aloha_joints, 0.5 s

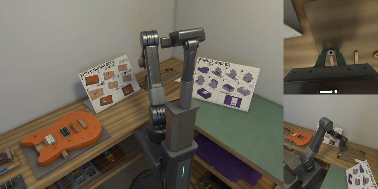R joints 13 43 88 0 49 -27, 531 -178 885, 0 0 -100, 24 -97 0, 29. Torso joints 453. Base. Camera -783 451 1869, 75 -31 -59, -40 -91 -4
[0.231, 0.752, 1.528, 0.000, 0.860, -0.478, 0.26, 0.453, 0.000, 0.000, 0.000]

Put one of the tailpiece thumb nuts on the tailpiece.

[0.232, 0.758, 1.526, 0.000, 0.857, -0.479, 0.00, 0.453, 0.000, 0.000, 0.000]
